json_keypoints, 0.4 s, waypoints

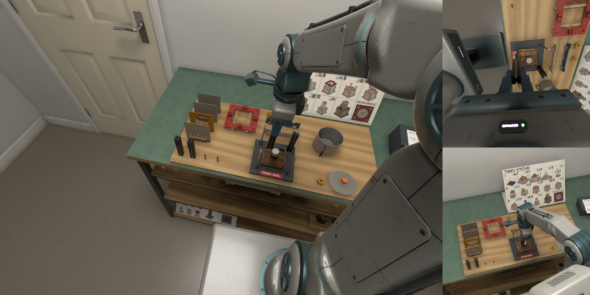R 409 92 250, 1 1 -100, 100 -4 0, 18. Camera -5 164 709, 57 11 -81, 19 -98 0
{"arm": {"points": [408.6, 91.2, 370.1, 390.3, 92.9, 250.0, 428.0, 91.2, 250.1]}}

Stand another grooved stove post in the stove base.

{"arm": {"points": [405.2, 7.6, 361.7, 389.9, 8.5, 241.7, 421.6, 7.1, 241.8]}}
